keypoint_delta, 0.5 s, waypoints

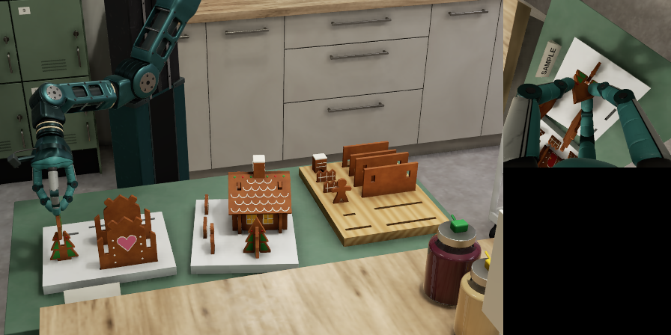R -451 862 1432, 2 97 -26, -25 25 93, 19, tips 0 -30 152, 9 5 153, -11 6 152. Base. Camera 1030, 0 47 88, 100 1 0

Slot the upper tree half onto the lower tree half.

R500528500495504513503497485t500506498i490495495m509498496 B500500500
